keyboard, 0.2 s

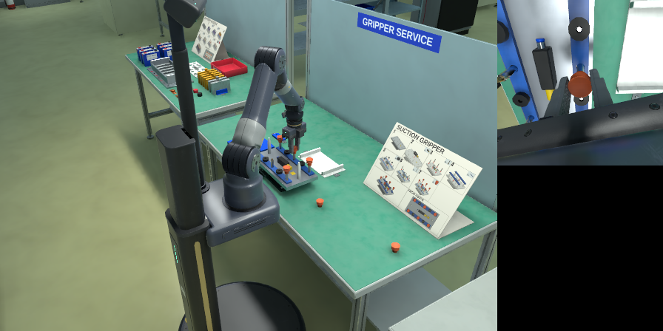R 152 1011 1700, 0 100 0, 73 1 68, 29. Base. Camera 1140, -3 54 84, 100 5 0

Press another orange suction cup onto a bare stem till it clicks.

> z17
